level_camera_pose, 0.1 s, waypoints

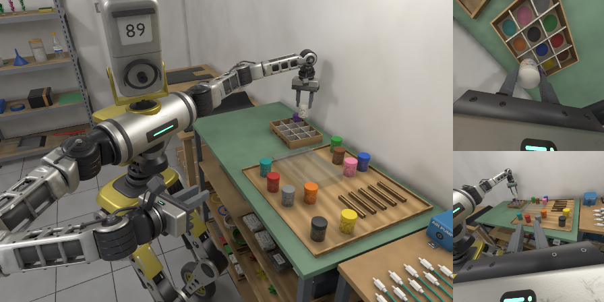R -82 437 553, 61 17 77, 79 0 -62, 21. L 321 570 1330, 0 100 0, -89 0 46, 43. Base. Camera 705, -2 51 86, 100 5 0
R479609388561517577579500438021 L580642583500600500411500546043 B500500500

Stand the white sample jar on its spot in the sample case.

R479609388561517577578500438021 L580645583500600499411500546038 B500500499
